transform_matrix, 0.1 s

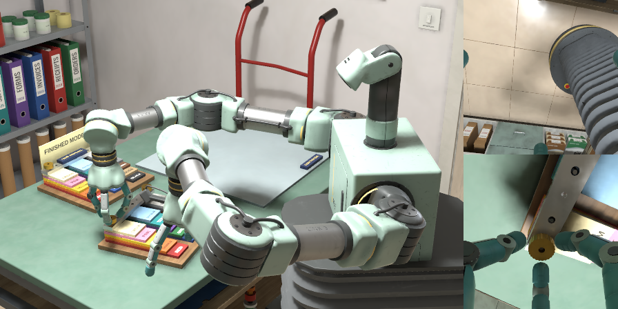R 638 -230 930, 0 0 -100, -84 54 0, 32, tips 0 -25 146, 21 12 146, -20 12 146. L 428 150 1049, 0 0 -100, 0 -100 0, 142, tips 0 82 147, 71 -41 147, -71 -41 147. Base. Camera 369 1353 1840, -2 -90 -43, -100 3 -1
right matrix: -0.539 -0.842 0.000 0.638 -0.842 0.539 -0.002 -0.230 0.001 -0.001 -1.000 0.930; gripper: 0.032; thumb: 0.000 -0.025 0.146; index: 0.021 0.012 0.146; middle: -0.020 0.012 0.146
left matrix: 1.000 0.001 -0.002 0.428 0.001 -1.000 0.000 0.150 -0.002 0.000 -1.000 1.049; gripper: 0.142; thumb: 0.000 0.082 0.147; index: 0.071 -0.041 0.147; middle: -0.071 -0.041 0.147
base: 0.000 0.000 0.000

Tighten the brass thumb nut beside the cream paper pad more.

right matrix: -0.540 -0.842 0.001 0.637 -0.842 0.540 -0.002 -0.231 0.001 -0.002 -1.000 0.925; gripper: 0.037; thumb: 0.000 -0.026 0.147; index: 0.023 0.014 0.146; middle: -0.023 0.013 0.147
left matrix: 1.000 0.001 -0.002 0.428 0.001 -1.000 0.000 0.151 -0.002 0.000 -1.000 1.049
